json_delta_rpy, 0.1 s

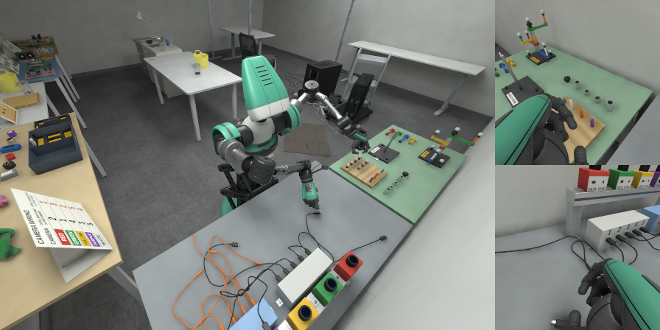R 488 72 873, 37 33 -87, 67 -75 0, 13, tips 17 28 106, 17 67 107, 7 44 74, -10 41 66, -21 39 59. L 440 470 990, 44 -20 -88, -42 -91 -1, 14, tips 17 -27 107, 17 -68 108, 6 -43 74, -10 -40 66, -21 -39 59. Base. Camera 780 -636 1748, -58 46 -68, 60 80 2

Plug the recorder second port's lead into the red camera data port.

{"right": {"position": {"x": 0.5, "y": 0.5, "z": -16.9}}}
